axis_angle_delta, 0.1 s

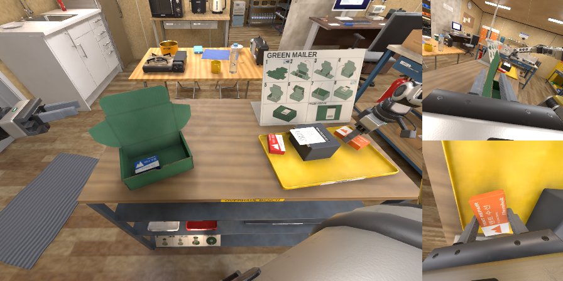R 296 -709 887, 19 1 -98, -4 100 0, 59. L 591 157 1079, 0 -100 0, -99 0 11, 30. Base. Head -24 47. Camera 113 -33 1337, 62 -28 -73, -41 -91 0

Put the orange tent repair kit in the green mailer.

right position: -0.1 0.0 3.0; gripper: 4.9
left position: 0.0 0.0 0.0
base: 0.0 0.0 0.0
